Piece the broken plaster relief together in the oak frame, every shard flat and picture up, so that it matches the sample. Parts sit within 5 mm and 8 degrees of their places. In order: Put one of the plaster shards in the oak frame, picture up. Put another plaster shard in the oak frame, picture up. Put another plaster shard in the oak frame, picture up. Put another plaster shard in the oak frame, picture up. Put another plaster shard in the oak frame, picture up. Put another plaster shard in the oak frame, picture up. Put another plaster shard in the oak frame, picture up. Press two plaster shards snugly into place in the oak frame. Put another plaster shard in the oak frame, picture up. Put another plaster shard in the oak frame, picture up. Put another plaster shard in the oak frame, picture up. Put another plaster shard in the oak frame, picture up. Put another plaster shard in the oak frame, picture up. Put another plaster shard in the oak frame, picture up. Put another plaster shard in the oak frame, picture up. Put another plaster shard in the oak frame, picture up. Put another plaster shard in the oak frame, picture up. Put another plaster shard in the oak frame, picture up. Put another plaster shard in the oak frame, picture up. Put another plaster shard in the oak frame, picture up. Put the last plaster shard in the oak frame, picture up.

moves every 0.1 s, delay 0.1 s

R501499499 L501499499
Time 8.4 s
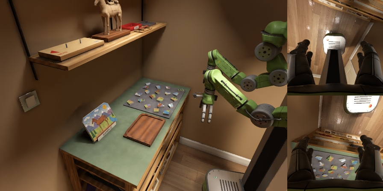C531 R632668564500600500481500402126t518426647i518574647m482574647r482426647e681633512 L601668474500600500519500598126t518574647i518426647m482426647r482574647e652632424

L501499495500499500500
L500499489500497500500
Re500501500 L500499477500493500500e510495486
L500500463500489500500
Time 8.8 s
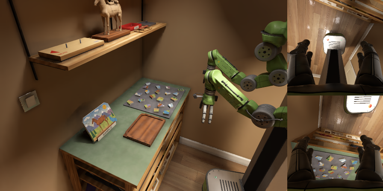C531 R632668565500600500481500402126t518426647i518574647m482574647r482426647e680633512 L600667470500600500514500599126t518574647i518426647m482426647r482574647e654631421

L500499453500486500500
L499499448500484500500
L499499446500483500500
L499499446499483500500
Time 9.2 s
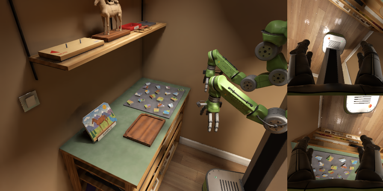C531 R632668564500600500481500402126t518426647i518574647m482574647r482426647e680633512 L600667449500600501491499600126t518574647i518426647m482426647r482574647e663631412

L499499449499484500500
L499500453499485500500
L500500463498489500500
L500500477498493500500
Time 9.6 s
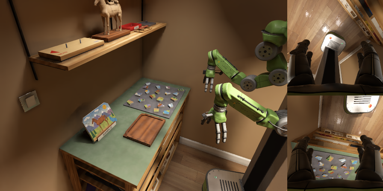C531 R632668564500600500481500402126t518426647i518574647m482574647r482426647e680633512 L600667429500600501471499596126t518574647i518426647m482426647r482574647e669631409

L500500488
hold
hold
hold
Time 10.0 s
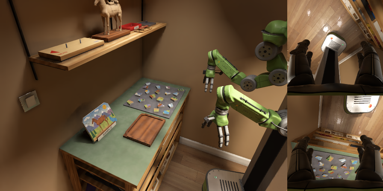C531 R632668564500600500481500402126t518426647i518574647m482574647r482426647e680633512 L600667426500600500468500595126t518574647i518426647m482426647r482574647e670631408

hold
hold
L501499499
R501499499
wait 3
B503498503
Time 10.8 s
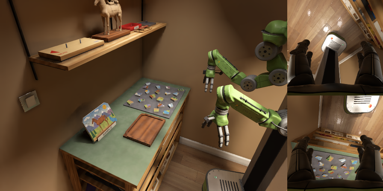C531 R632667564500600500481500402126t518426647i518574647m482574647r482426647e680633512 L600667426500600500468500595126t518574647i518426647m482426647r482574647e670630408

B511493512
B523485524
B534478536
B543473545
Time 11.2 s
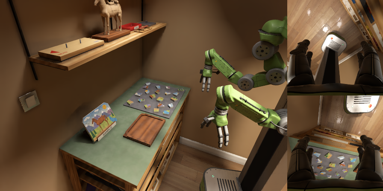C531 R619666566499600500488500401126t518426647i518574647m482574647r482426647e669633518 L596666426499600500462499593126t518574647i518426647m482426647r482574647e665631414

B550470552
B554468556
B555467557
B552468555
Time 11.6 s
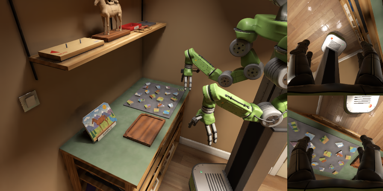C531 R580668570500600500504500400126t518426647i518574647m482574647r482426647e640633529 L580667429500600499448500585126t518574647i518426647m482426647r482574647e652630426

B548471551
B541475544
B533480534
B522486523
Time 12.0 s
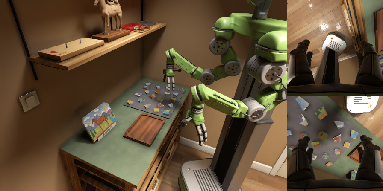C531 R549668568501600500517500401126t518426647i518574647m482574647r482426647e614633535 L568667427500600500437500578126t518574647i518426647m482426647r482574647e641630435

B510493511
hold
hold
R504498499
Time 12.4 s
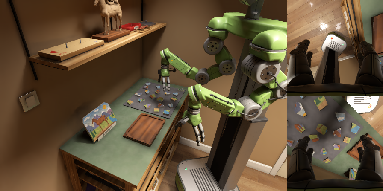C531 R546667567500600500519500402126t518426647i518574647m482574647r482426647e611632535 L567667427500600500435500576126t518574647i518426647m482426647r482574647e639630436

hold
hold
hold
hold
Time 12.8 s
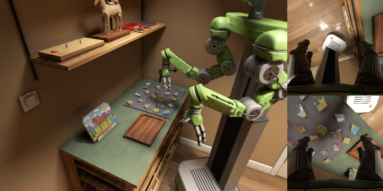C531 R546668567500600500519500402126t518426647i518574647m482574647r482426647e611633536 L567667427500600500435500576126t518574647i518426647m482426647r482574647e639630436

hold
hold
hold
R501501500 L501501500
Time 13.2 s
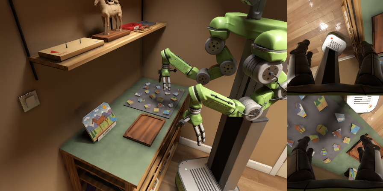C531 R546667567500600500519500402126t518426647i518574647m482574647r482426647e611633536 L567667427500600500435500576126t518574647i518426647m482426647r482574647e639630436

R500506500e500506500 L500506500e500506500
R500513500e500513500 L500513500e500513500
R500521500e500520500 L500520500e500520500
R501525500e500525500 L501525500e500525500
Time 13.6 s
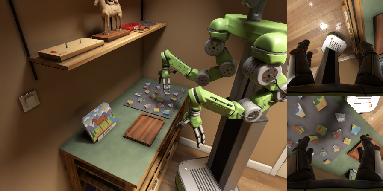C531 R546673567500600500519500402126t518426647i518574647m482574647r482426647e611638536 L567672427500600500435500576126t518574647i518426647m482426647r482574647e639636436

R501526499e500527500 L501527500e500526500
R501524499e500525500 L501524499e500524500
R501522500e500522500 L501522499e500523500
R501520500e500521500 L501520500e500521500
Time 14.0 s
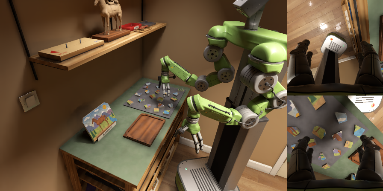C531 R546684567500600500519500402126t518426647i518574647m482574647r482426647e611649536 L567683427500600500435500576126t518574647i518426647m482426647r482574647e639646436

R501520500e500521500 L501520500e500521500
R501520500e500521500 L501520500e500521500
R501517500e500518500 L501518500e499519499
R501510499e500512500 L501511500e499513499
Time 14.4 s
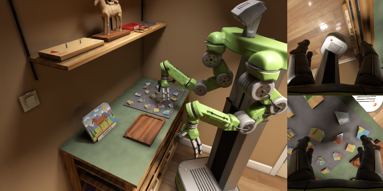C531 R546692567500600500519500402126t518426647i518574647m482574647r482426647e611657536 L567692427500600500435500576126t518574647i518426647m482426647r482574647e639655436

Le500504500
R501500500e500501500 Le500500500
hold
hold
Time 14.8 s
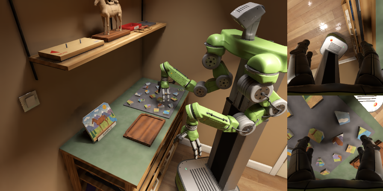C531 R546693567500600500519500402126t518426647i518574647m482574647r482426647e611658536 L567693427500600500435500576126t518574647i518426647m482426647r482574647e639656436

hold
R493500500500498500500
R483500500501496500500e487495505
R468499500502492499500
R455499498503487499500
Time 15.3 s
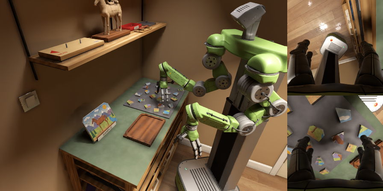C531 R541693567501600501523500403126t518426647i518574647m482574647r482426647e605656538 L567692427500600500435500576126t518574647i518426647m482426647r482574647e639656436

R451500484504483499500
R456500467504481498500
R468499451504481498500
R479498441504481498500
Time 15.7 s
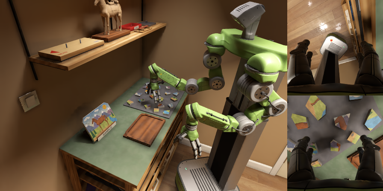C531 R522694558504600506546504411126t518426647i518574647m482574647r482426647e590654537 L567693427500600500435500576126t518574647i518426647m482426647r482574647e639656436

R485498437504481498500
R486499437503482497500
R485500437503482496500
R484500438503482496500
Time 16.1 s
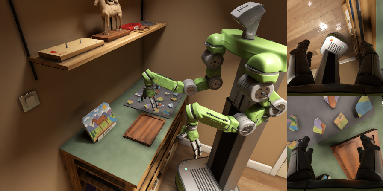C531 R515693531506599514568506427126t518426647i518574647m482574647r482426647e584651528 L567693427500600500435500576126t518574647i518426647m482426647r482574647e639656436

R485500438502482496500
R486499439502483496500
R487499445502485496500
R489499453501487497500
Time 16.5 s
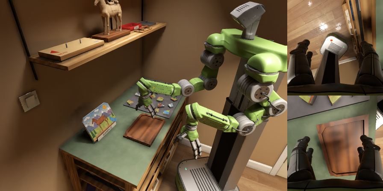C531 R508693506509597521585503447126t518426647i518574647m482574647r482426647e573646516 L567693427500600500435500576126t518574647i518426647m482426647r482574647e639656436

R492499464500490497500
R495499475500493498500
R497499485500495499500
R499499492
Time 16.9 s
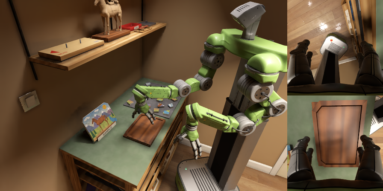C531 R505693492511596524591500459126t518426647i518574647m482574647r482426647e568643509 L567693426500600500435500576126t518574647i518426647m482426647r482574647e639656436

R500499497
hold
hold
hold
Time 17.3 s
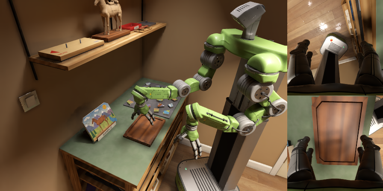C531 R505693490510597524592500460126t518426647i518574647m482574647r482426647e567643508 L567693426500600500435500576126t518574647i518426647m482426647r482574647e639656436

hold
hold
hold
R501499502
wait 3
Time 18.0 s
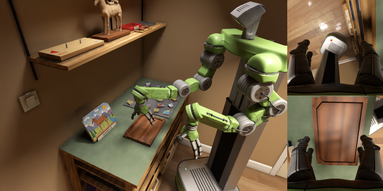C531 R505693490510597524592500460126t518426647i518574647m482574647r482426647e567643509 L567693427500600500435500576126t518574647i518426647m482426647r482574647e639656436

R501500507
R502500516e504497508 Le499501500
R503499531
R505499545
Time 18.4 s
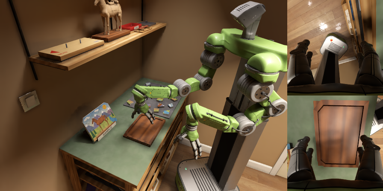C531 R505693497510597524592500460126t518426647i518574647m482574647r482426647e569642512 L567693426500600500435500576126t518574647i518426647m482426647r482574647e639656436

R506500554
R505499556
R505500552
R504500544
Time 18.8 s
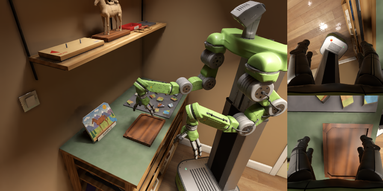C531 R507693520510597523592500460126t518426647i518574647m482574647r482426647e575644523 L567693427500600500435500576126t518574647i518426647m482426647r482574647e639656436

R504500534
R503499525
R502499515
R502499508
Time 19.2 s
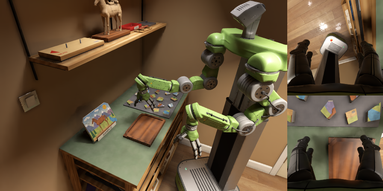C531 R507693531510597523592500461126t518426647i518574647m482574647r482426647e577645527 L567693427500600500435500576126t518574647i518426647m482426647r482574647e639656436

R501499504
hold
hold
hold
hold
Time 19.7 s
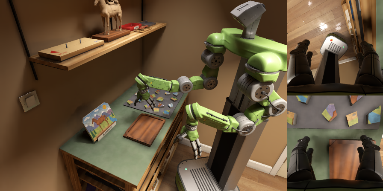C531 R507693532510597524592500460126t518426647i518574647m482574647r482426647e577645527 L567693427500600500435500576126t518574647i518426647m482426647r482574647e639656436

hold
hold
R501499499
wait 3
R501500507500501500500
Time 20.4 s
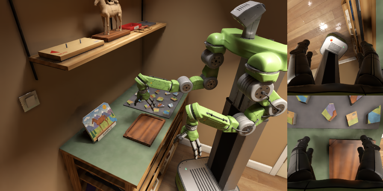C531 R507693532510597524592500460126t518426647i518574647m482574647r482426647e577645527 L567693427500600500435500576126t518574647i518426647m482426647r482574647e639656436

R500500517500503500500
R499499532500505500500
R498499546500508500500
R498500556500510500500
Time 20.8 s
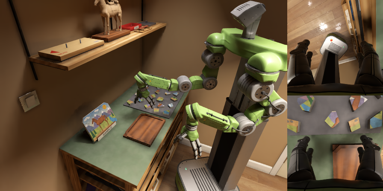C531 R507693545512597523589500454126t518426647i518574647m482574647r482426647e575645532 L567693427500600500435500576126t518574647i518426647m482426647r482574647e639656436

R497499560500510501500
R497499561500510501500
R497499560501510500500
R498499553501510500500
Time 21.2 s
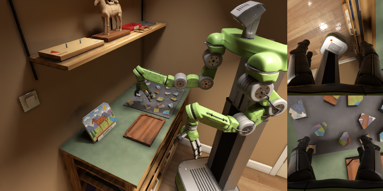C531 R505694570516597520580499441126t518426647i518574647m482574647r482426647e570644542 L567693427500600500435500576126t518574647i518426647m482426647r482574647e639656436

R498499546501508501500
R499499535501506501500
R500498525501504500500
R500498515501503500500
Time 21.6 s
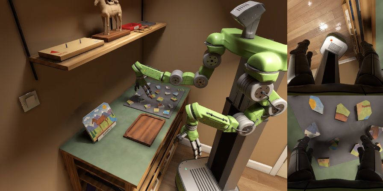C531 R504694586518597518574499433126t518426647i518574647m482574647r482426647e565642550 L567693427500600500435500576126t518574647i518426647m482426647r482574647e639656436

R500499508
hold
hold
hold
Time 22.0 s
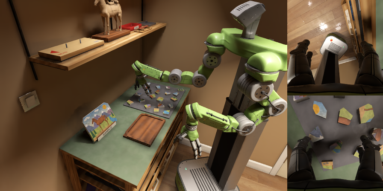C531 R504694589518597519573500432126t518426647i518574647m482574647r482426647e565641551 L567693427500600500435500576126t518574647i518426647m482426647r482574647e639656436

hold
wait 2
R508499503500504499500
R516499507501510497500
R529499514503518494500
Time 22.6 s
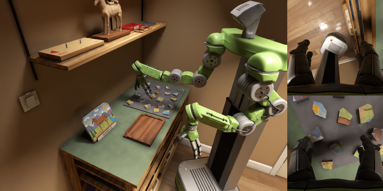C531 R506694590520596518570499429126t518426647i518574647m482574647r482426647e566641552 L567693427500600500435500576126t518574647i518426647m482426647r482574647e639656436

R540498520504525491500
R544499522505527489500
R541499520506525489500
R533499516505520491500
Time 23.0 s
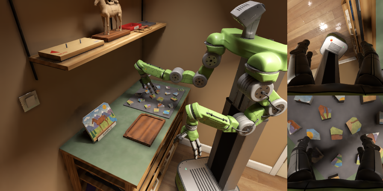C531 R522693598537592514542497409126t518426647i518574647m482574647r482426647e568638556 L567693427500600500435500576126t518574647i518426647m482426647r482574647e639656436

R525499512504515493500
R516499507503509495500
R509499503502505497500
R505499501
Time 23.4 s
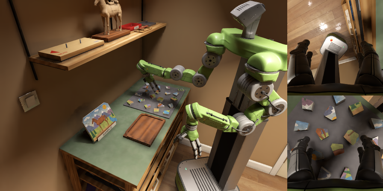C531 R531693602548587511523500403126t518426647i518574647m482574647r482426647e569636559 L567693427500600500435500576126t518574647i518426647m482426647r482574647e639656436

R502499500501500499500
hold
hold
hold
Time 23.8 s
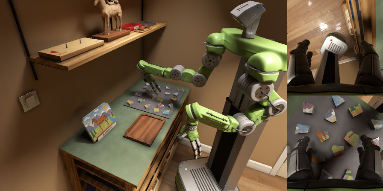C531 R531693603549587511522500403126t518426647i518574647m482574647r482426647e569636559 L567693427500600500435500576126t518574647i518426647m482426647r482574647e639656436

R500499506500498501500
R499499514500495501500
R497499527500491501500
R495499539500487501500
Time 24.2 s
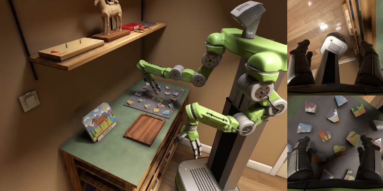C531 R531693607548587514527500404126t518426647i518574647m482574647r482426647e568637561 L567693427500600500435500576126t518574647i518426647m482426647r482574647e639656436

R494499547500485501500
R494499550500484501500
R494498547501484501500
R495498541501486501500
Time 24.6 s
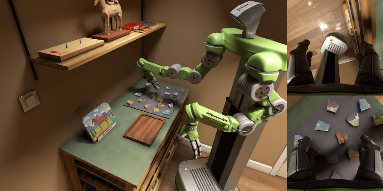C531 R528694627544587522547499412126t518426647i518574647m482574647r482426647e563636570 L567693427500600500435500576126t518574647i518426647m482426647r482574647e639656436

R496498531501489500500
R498498522502492500500
R499499513502495501500
R500499507501497501500
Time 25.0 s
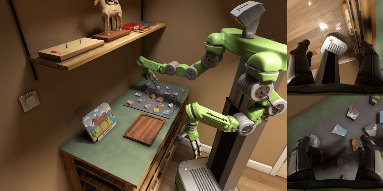C531 R526693640541587529559499419126t518426647i518574647m482574647r482426647e561634575 L567693427500600500435500576126t518574647i518426647m482426647r482574647e639656436

hold
hold
hold
hold
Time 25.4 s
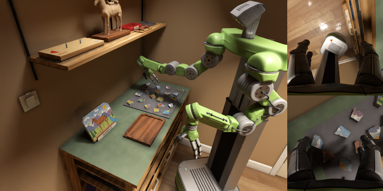C531 R525693641540587530560500420126t518426647i518574647m482574647r482426647e562634575 L567693427500600500435500576126t518574647i518426647m482426647r482574647e639656436

hold
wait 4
R499498494500502503500
R496498488499505507500
R490498479497511513500
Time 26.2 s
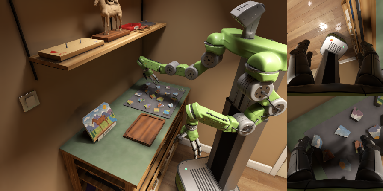C531 R524693640538588529559502419126t518426647i518574647m482574647r482426647e563636574 L567693427500600500435500576126t518574647i518426647m482426647r482574647e639656436

R485498471496516518500
R483498465494519521500
R482499463492521522500
R483498465491521520500
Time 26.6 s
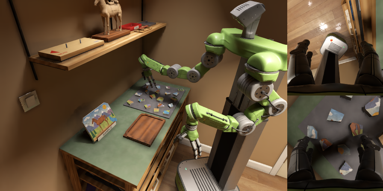C531 R517693627518597516536509407126t518426647i518574647m482574647r482426647e568642570 L567693427500600500435500576126t518574647i518426647m482426647r482574647e639656436

R485499470491518517500
R488499477492514513500
R492500483493510509500
R496500489495506505500
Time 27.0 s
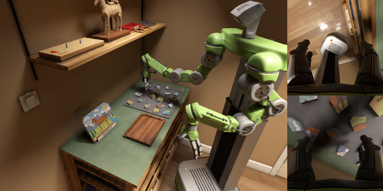C531 R510693615498600503512503401126t518426647i518574647m482574647r482426647e572648567 L567693427500600500435500576126t518574647i518426647m482426647r482574647e639656436

R498499494498504503500
hold
hold
hold
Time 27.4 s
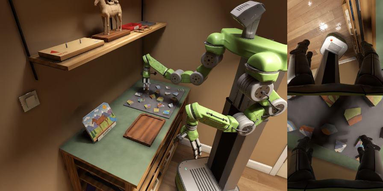C531 R509693613495600500507500400126t518426647i518574647m482574647r482426647e572649567 L567693427500600500435500576126t518574647i518426647m482426647r482574647e639656436

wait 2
R506499496499502499500
R512499492498506497500
R522499487497512494500
R531499483497517491500
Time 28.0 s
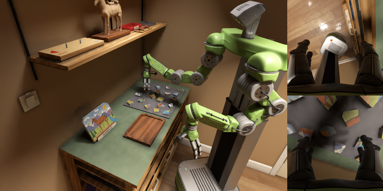C531 R512693611498600498500498400126t518426647i518574647m482574647r482426647e574649566 L567693427500600500435500576126t518574647i518426647m482426647r482574647e639656436

R537499479496520489500
R539499477496521487500
R536500479497520487500
R531500482498517489500
